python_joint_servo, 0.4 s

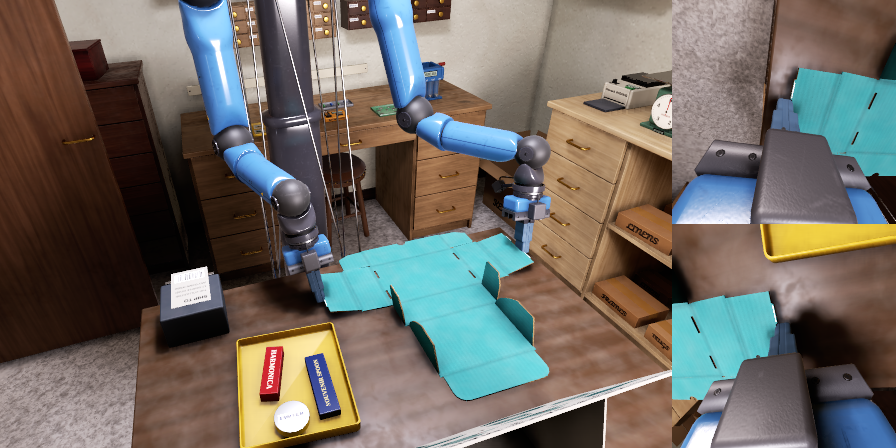R joints -12 -1 96 3 -79 16, 485 -121 881, 26 11 -96, -6 -99 -13, 0. L joints 27 11 82 14 -83 -30, 513 378 882, 25 -13 -96, -5 -99 12, 0. Torso joints 804. Base. Camera 1208 -307 1536, -80 26 -54, 34 94 -5
right.servo_j([-0.202, -0.010, 1.668, 0.053, -1.375, 0.273])
right.gripper.move(0.000)
left.servo_j([0.472, 0.186, 1.434, 0.236, -1.450, -0.519])
left.gripper.move(0.000)
torso.move(0.804)
base.move(0.000, 0.000, 0.000)

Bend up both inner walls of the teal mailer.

right.servo_j([-0.268, 0.023, 1.822, 0.133, -1.523, 0.374])
left.servo_j([0.422, 0.165, 1.649, 0.331, -1.678, -0.385])
